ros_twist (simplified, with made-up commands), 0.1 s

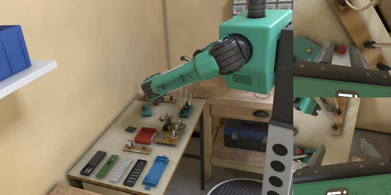R 569 -214 122, 45 32 -84, 58 -81 0, 88. L 695 -63 20, 42 -21 -88, -45 -89 0, 37. Base. Camera -338 1208 887, 59 -67 -45, -78 -61 -11

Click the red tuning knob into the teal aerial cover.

right_twist: {linear: {x: 0.000, y: 0.000, z: 0.000}, angular: {x: 0.00, y: 0.00, z: 0.00}}
right_gripper: {position: 0.088}
left_twist: {linear: {x: 0.004, y: 0.000, z: 0.000}, angular: {x: 0.00, y: 0.00, z: 0.00}}
left_gripper: {position: 0.000}
cmd_vel: {linear: {x: 0.000, y: 0.000}, angular: {z: 0.00}}
